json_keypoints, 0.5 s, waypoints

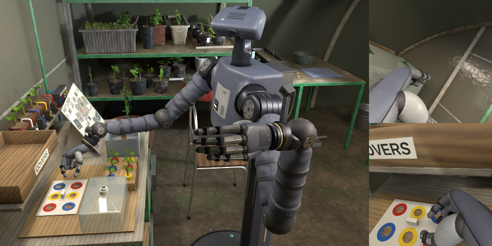R 727 -128 78, 16 66 -73, 97 -24 0, 14, tips 15 26 124, 15 67 125, 6 44 74, -10 40 66, -21 39 59. L 360 487 530, 86 -49 -13, -50 -79 -36, 96, tips 15 12 123, 21 -106 124, 4 -106 125, -13 -107 122, -28 -104 102. Base. Camera 564 1028 828, -25 -87 -43, -96 27 0
{"right": {"points": [707.8, -206.7, 165.8, 710.7, -123.5, 77.7, 744.1, -131.8, 77.7], "thumb": [14.8, 26.0, 124.1], "index": [15.5, 67.3, 124.8], "middle": [6.4, 43.6, 74.3], "ring": [-10.0, 40.0, 66.2], "little": [-21.5, 38.6, 59.5]}, "left": {"points": [256.6, 545.1, 545.7, 331.1, 441.1, 508.5, 389.1, 532.3, 550.5], "thumb": [15.0, 12.0, 123.1], "index": [21.1, -105.6, 124.2], "middle": [4.0, -106.2, 125.3], "ring": [-12.6, -106.9, 121.5], "little": [-28.1, -104.4, 102.2]}, "base": [0.0, 0.0, 0.000]}

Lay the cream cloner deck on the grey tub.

{"right": {"points": [738.2, -181.0, 156.8, 737.9, -97.8, 68.7, 771.4, -104.7, 68.7], "thumb": [14.9, 26.0, 124.2], "index": [15.3, 67.6, 124.9], "middle": [6.3, 43.5, 73.7], "ring": [-10.0, 40.4, 66.1], "little": [-21.2, 38.6, 59.3]}, "left": {"points": [256.5, 545.3, 545.6, 331.0, 441.2, 508.5, 389.1, 532.3, 550.5]}}
